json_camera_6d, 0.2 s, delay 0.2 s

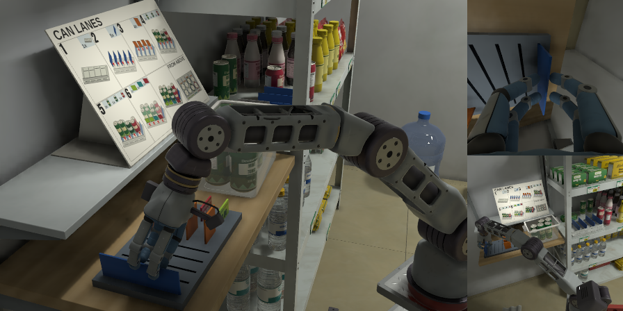R -144 184 841, -37 90 24, -25 16 -96, 14, tips 18 -15 146, 18 15 147, -18 15 146, -18 -14 147. Base. Camera 600, -1 -90 -44
{"arm": {"position": [-0.144, 0.184, 0.841], "rotation": [0.896, 0.412, -0.167, -0.251, 0.158, -0.955], "gripper": 0.014, "thumb": [0.018, -0.015, 0.146], "index": [0.018, 0.015, 0.147], "middle": [-0.018, 0.015, 0.146], "ring": [-0.018, -0.014, 0.147]}, "base": [0.000, 0.000, 0.000]}

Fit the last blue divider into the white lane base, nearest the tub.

{"arm": {"position": [-0.148, 0.194, 0.848], "rotation": [0.895, 0.413, -0.167, -0.251, 0.158, -0.955], "gripper": 0.014, "thumb": [0.018, -0.014, 0.146], "index": [0.018, 0.015, 0.147], "middle": [-0.018, 0.014, 0.147], "ring": [-0.018, -0.014, 0.147]}, "base": [0.000, 0.000, 0.000]}
